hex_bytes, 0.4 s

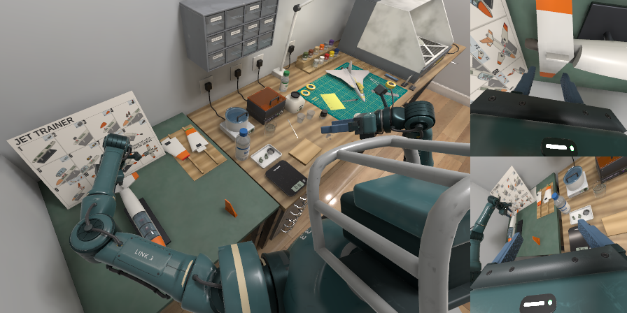R 308 473 497, -77 53 35, 60 43 67, 110. L -439 703 401, -41 88 -25, 53 1 -85, 51. Base. Camera 1582, 2 78 62, 100 -2 0

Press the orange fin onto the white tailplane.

8008008008008008000009339866516FE8FE5F5CF2800800800
